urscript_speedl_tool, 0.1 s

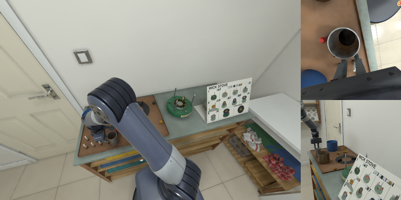R -293 673 313, 1 100 0, 27 0 -96, 22. Base. Head -16 45. Camera 747, 0 71 70, 100 0 0

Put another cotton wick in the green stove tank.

speedl(in_tool([-0.001, 0.000, 0.055, 0.00, 0.00, 0.00]), a=5)
rq_move(205)
set_base([0.000, 0.000, 0.00])
set_head([0.00, 0.00])
